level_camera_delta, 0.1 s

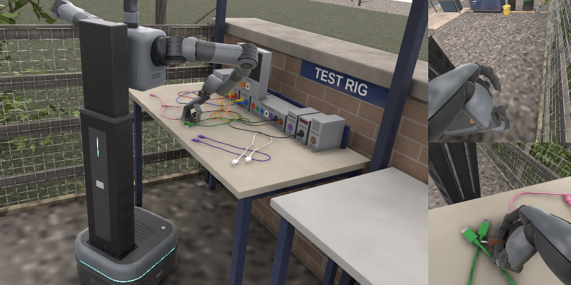R -61 728 1841, 8 88 -46, -94 22 26, 0, tips 17 32 108, 25 55 109, 6 44 75, -13 40 66. L -586 576 2171, -37 88 29, 36 -15 92, 18, tips 17 -22 108, 26 -71 109, 6 -44 74, -13 -41 66. Base. Camera 1568, 3 41 91, 100 -7 0

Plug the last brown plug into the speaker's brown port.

R501499499499500500500t501509496i499492496m500500498r500500498 L500500500500500500501t500500500i500500500m500500500r500500499 B500500500
